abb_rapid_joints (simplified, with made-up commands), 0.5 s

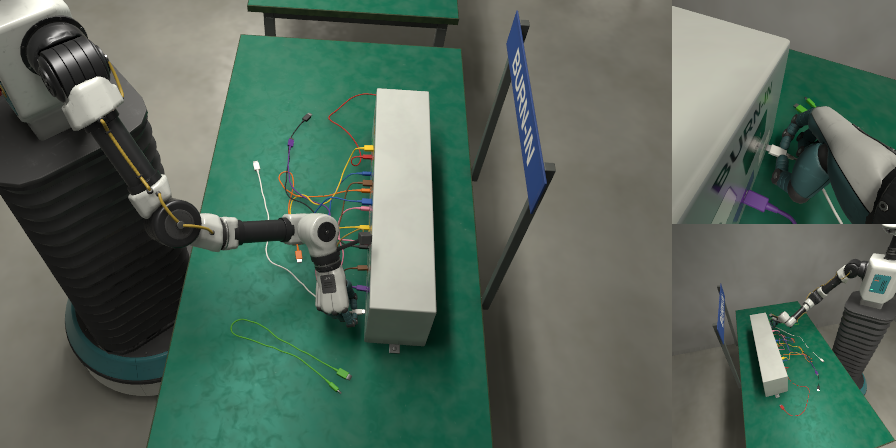R joints -2 41 64 -2 -74 143, 279 -692 37, 30 -31 -90, -72 -69 0, 2, tips 18 34 106, 21 56 109, 7 45 62, -10 43 55, -22 42 50. Torso joints 439. Base. Camera -206 -1154 1344, 38 43 -82, 77 -63 3
MoveAbsJ [-2.1,40.5,63.9,-2.1,-73.5,142.6], v10, fine, tool0;
g_MoveTo 1.7;
Set_thumb [18.0,33.9,106.0];
Set_index [21.1,56.2,108.5];
Set_middle [6.8,44.9,62.0];
Set_ring [-10.2,43.4,55.5];
Set_little [-22.2,41.9,50.3];
Set_torso [438.9];
Set_base [0.0,0.0,0.0];

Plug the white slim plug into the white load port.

MoveAbsJ [-0.8,40.6,63.0,-1.5,-74.6,141.7], v20, fine, tool0;
g_MoveTo 0.0;
Set_thumb [18.2,38.4,102.5];
Set_index [20.9,46.3,102.3];
Set_middle [6.8,44.8,62.0];
Set_ring [-10.4,42.9,55.8];
Set_little [-21.9,41.9,50.2];
